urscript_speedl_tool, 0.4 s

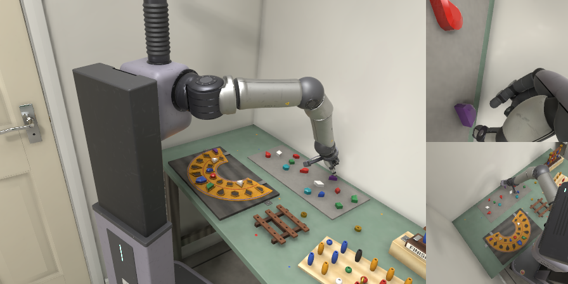R 484 720 1071, 47 88 -9, 19 0 98, 16, tips 12 19 104, 13 59 105, 5 36 62, -8 34 55. Base. Camera 1527, 1 49 87, 100 -1 0

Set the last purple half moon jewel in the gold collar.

speedl(in_tool([0.017, 0.000, 0.033, 0.03, 0.00, 0.06]), a=5)
rq_move(205)
set_thumb([0.000, 0.000, 0.000])
set_index([0.000, 0.000, 0.000])
set_middle([0.000, 0.000, 0.000])
set_ring([0.000, 0.000, 0.000])
set_base([0.000, 0.000, 0.000])
